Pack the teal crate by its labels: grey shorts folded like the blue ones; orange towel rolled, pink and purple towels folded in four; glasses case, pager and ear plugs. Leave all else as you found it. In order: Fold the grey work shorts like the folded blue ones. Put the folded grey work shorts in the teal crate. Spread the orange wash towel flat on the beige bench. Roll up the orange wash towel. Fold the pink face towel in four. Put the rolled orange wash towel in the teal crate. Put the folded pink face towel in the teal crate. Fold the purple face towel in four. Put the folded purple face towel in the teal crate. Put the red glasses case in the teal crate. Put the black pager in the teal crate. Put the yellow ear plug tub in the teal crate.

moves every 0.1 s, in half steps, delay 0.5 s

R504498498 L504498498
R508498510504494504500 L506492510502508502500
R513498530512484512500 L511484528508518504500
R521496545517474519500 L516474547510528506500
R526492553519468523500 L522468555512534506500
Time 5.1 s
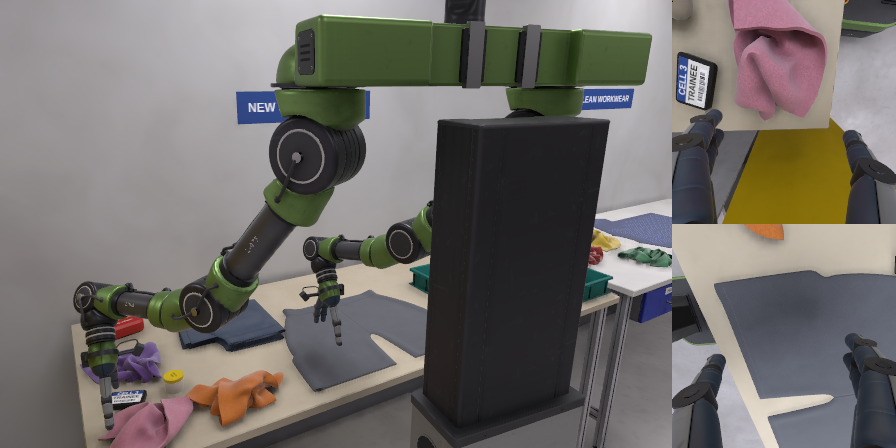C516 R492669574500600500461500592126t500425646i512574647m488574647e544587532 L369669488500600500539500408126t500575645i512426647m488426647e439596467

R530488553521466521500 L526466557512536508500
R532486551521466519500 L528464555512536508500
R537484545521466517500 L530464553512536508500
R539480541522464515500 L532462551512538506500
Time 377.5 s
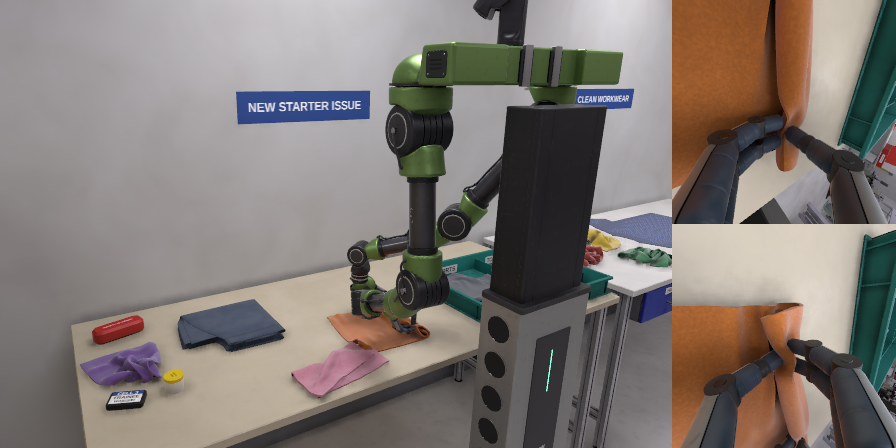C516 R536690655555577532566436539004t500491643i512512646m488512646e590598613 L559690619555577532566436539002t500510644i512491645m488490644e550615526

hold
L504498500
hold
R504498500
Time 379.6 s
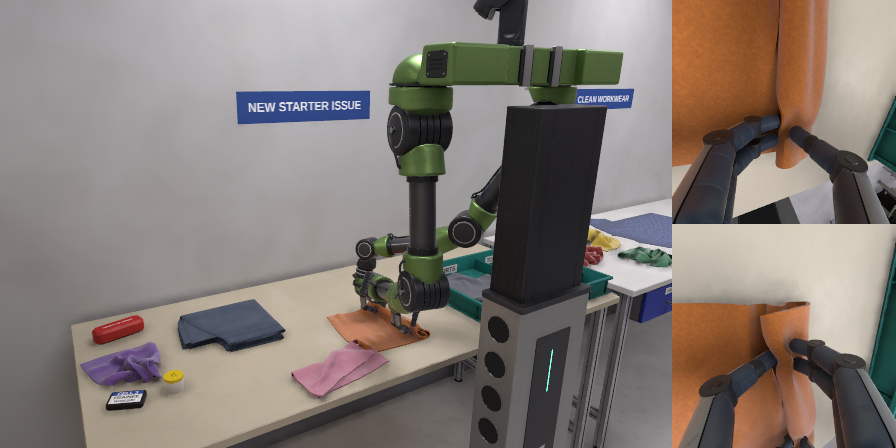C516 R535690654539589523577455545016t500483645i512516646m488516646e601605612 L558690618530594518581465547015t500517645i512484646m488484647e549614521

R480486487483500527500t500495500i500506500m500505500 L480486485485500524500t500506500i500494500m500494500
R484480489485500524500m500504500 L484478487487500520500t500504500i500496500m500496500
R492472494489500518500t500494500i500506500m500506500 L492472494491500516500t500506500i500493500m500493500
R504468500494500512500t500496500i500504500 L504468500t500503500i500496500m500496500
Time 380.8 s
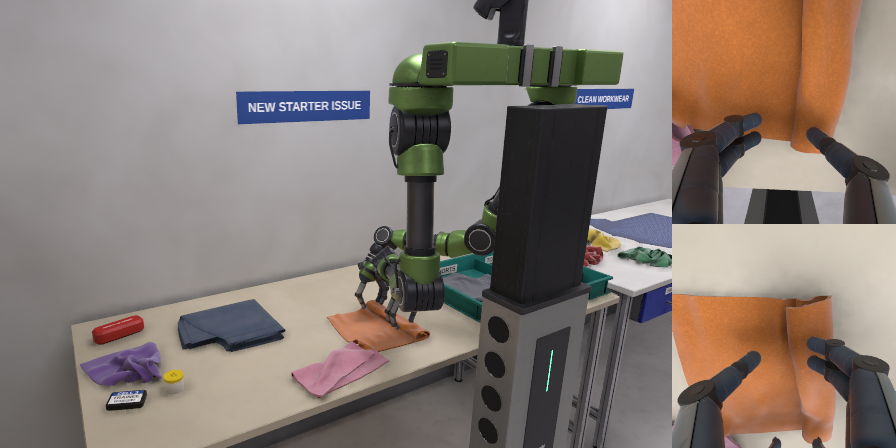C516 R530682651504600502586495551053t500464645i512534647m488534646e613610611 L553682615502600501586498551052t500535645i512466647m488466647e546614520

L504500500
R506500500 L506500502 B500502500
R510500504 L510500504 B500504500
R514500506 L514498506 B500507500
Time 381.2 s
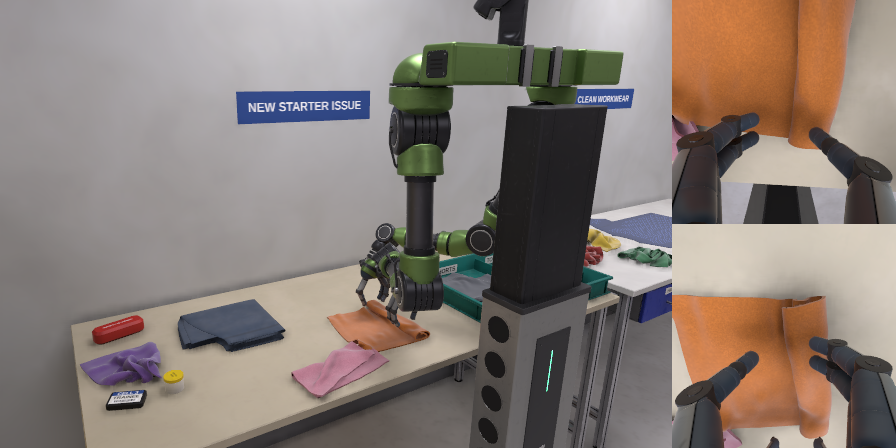C516 R530681651504600502586496551055t500463645i512535646m488535646e613610611 L553681615501600500586499551054t500536645i512465647m488465647e546614521

R518498509 L518498509 B500509500
R522498511 L522498511 B500510501
R526498513 L526500513 B500511501
R531498517 L530500515 B500513500
R533498519 L533500517 B500514500
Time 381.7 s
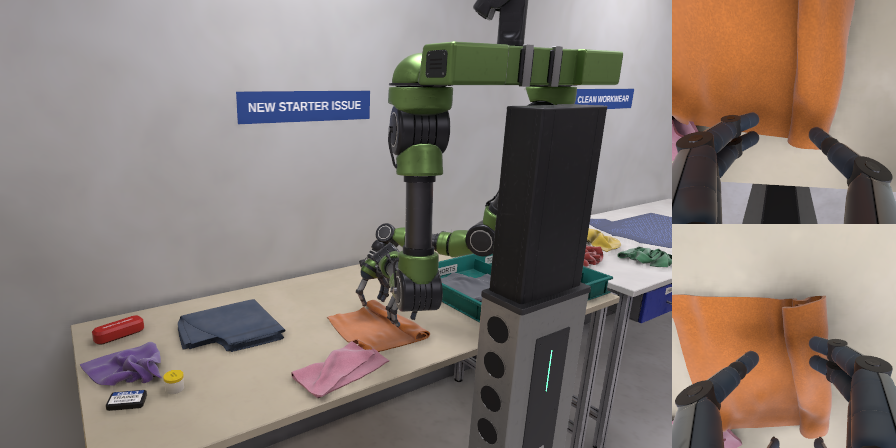C516 R530681651504600502586496551055t500463645i512535646m488535646e612610610 L553681615501600500586499551054t500536645i512465647m488465647e544614520

R535500519 L535498519 B500515501
R537500519 L537498521 B500515501
R537500519 L537498521 B500516500
R537498521 L537500519 B500516500
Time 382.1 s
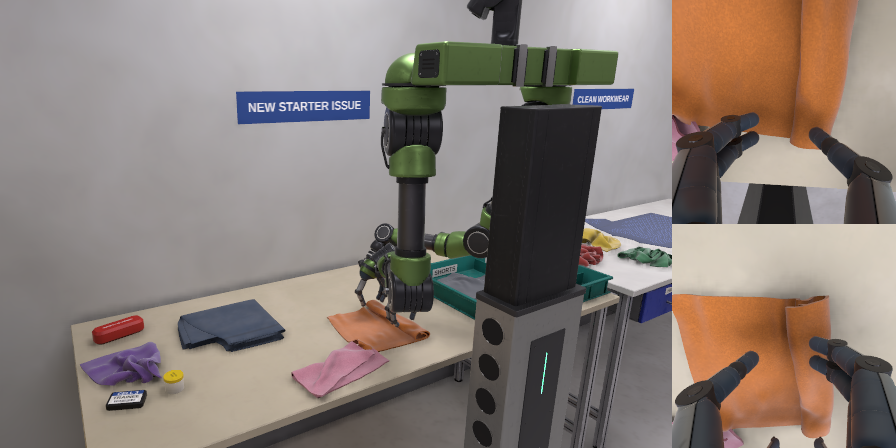C516 R529681651504600502586496551055t500463645i512535646m488535646e610611607 L552681614501600500586499551054t500536645i512465647m488465647e539615520

R537498519 L537498521 B500515501
R537498519 L535498519 B500514501
R535498519 L535498517 B500513500
R533498517 L531498517 B500512500
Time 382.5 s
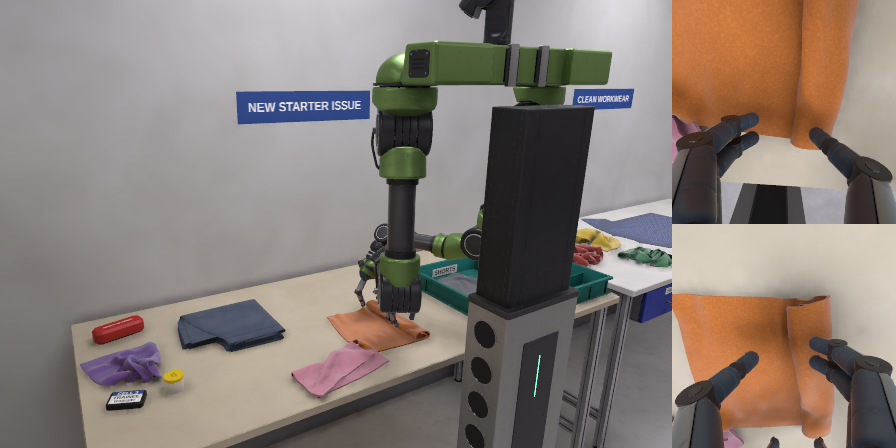C516 R529681651504600502586496551055t500463645i512535646m488535646e608611604 L552681614501600500586499551054t500536645i512465647m488465647e534615520

R528500515 L530500515 B500510500
R524500513 L524500511 B500508500
R520500511 L520500509 B500506501
R516498507 L516498507 B500505501
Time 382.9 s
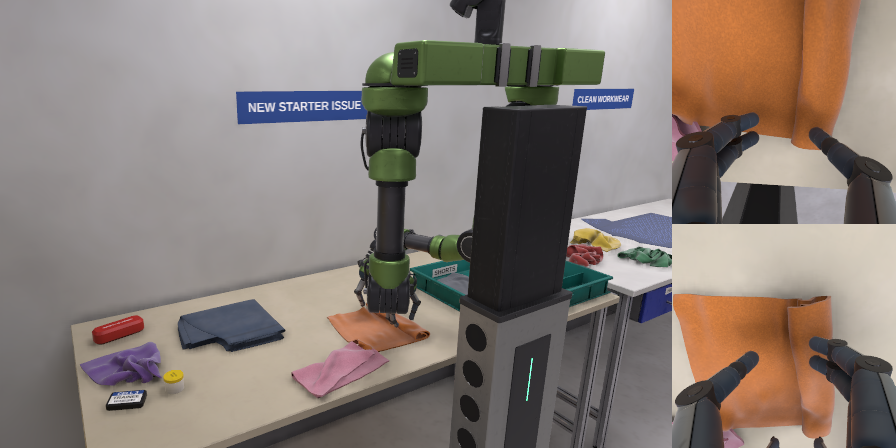C516 R529681651504600502586496551055t500463645i512535646m488535646e605612600 L552681614501600500586499551054t500536645i512465647m488465647e528615520

L510498504
hold
hold
R504500500
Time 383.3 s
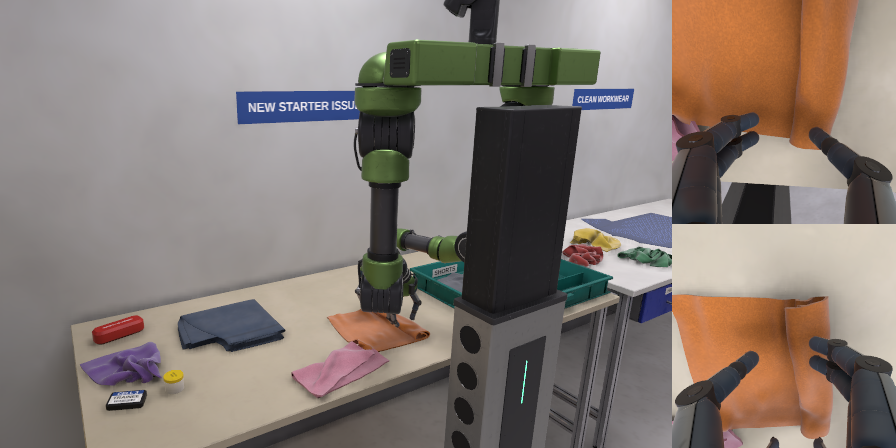C516 R529681651504600502586496551055t500463645i512535646m488535646e603612598 L553681615501600500586499551054t500536645i512465647m488465647e524615521

hold
hold
hold
R512502504498500504500t500499500i500501500m500502500 L514502506498500504500t500502500i500498500m500498500
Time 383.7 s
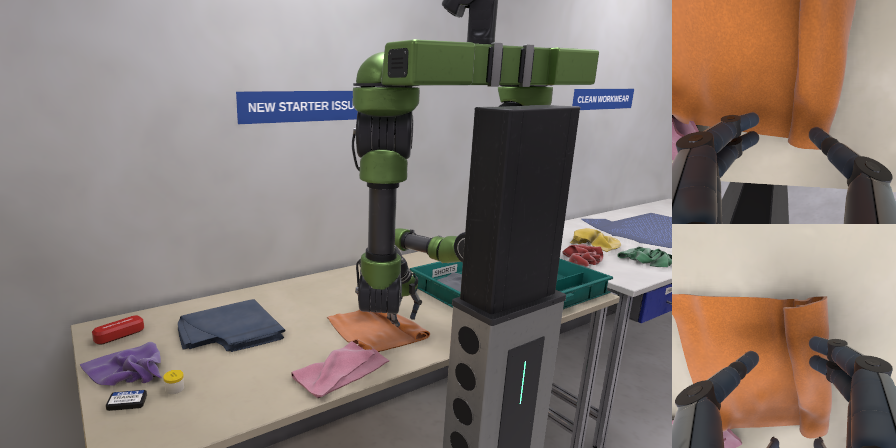C516 R530681651504600502586496551055t500463645i512535646m488535646e602612597 L553681615501600500586499551054t500536645i512465647m488465647e523616521

R526504513496500508500t500498500i500503500m500503500 L530506515498500506500t500503500i500497500m500497500
R535508519496500510500t500498500 L541508523496500508500
R539508521494500512500t500497500i500503500m500503500 L547508526496500510500t500503500i500497500m500497500
R539508521494502512500 L547508526494500510500i500498500
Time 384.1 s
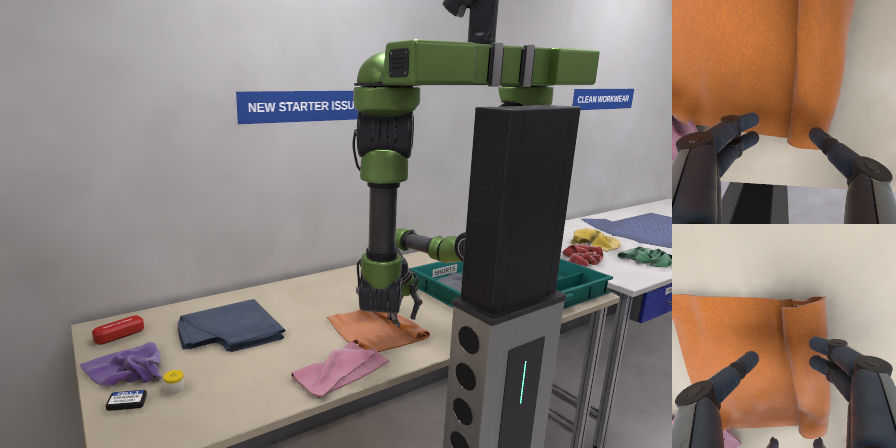C516 R530681651504600502586496551055t500463645i512535646m488535646e602612597 L553681615501600500586499551054t500536645i512465647m488465647e523616521

R537508521494502510500 L543506523496500510500t500501500
R526506515 L531504517
R516504507498500504500
R506500500
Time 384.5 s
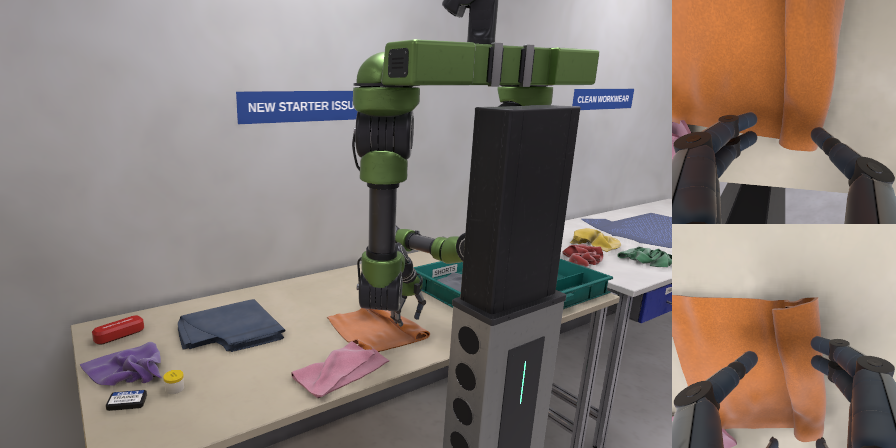C516 R535682654499600499586501551059t500461645i512538646m488538646e604613597 L558683618497600498586503551060t500539645i512462647m488462647e525616527

hold
hold
hold
hold
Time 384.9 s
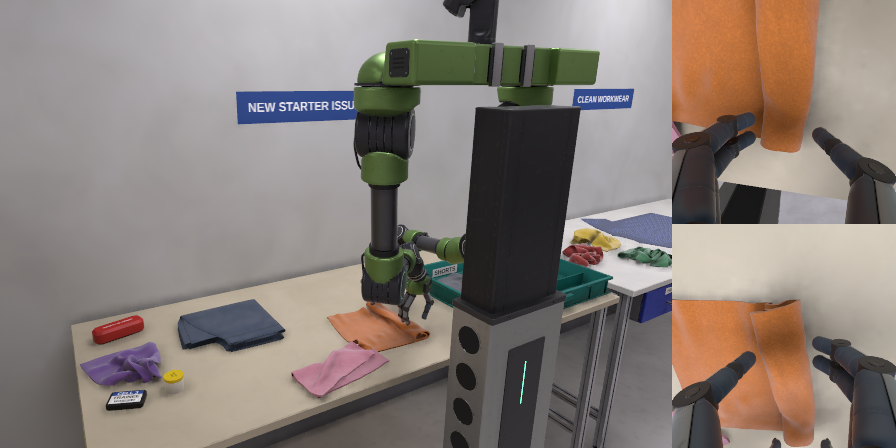C516 R539684657495600497586506550062t500460645i512539646m488539646e606613598 L564683621493600496586508551062t500540645i512461647m488461647e527615532

hold
L498500496
hold
hold
L500498498
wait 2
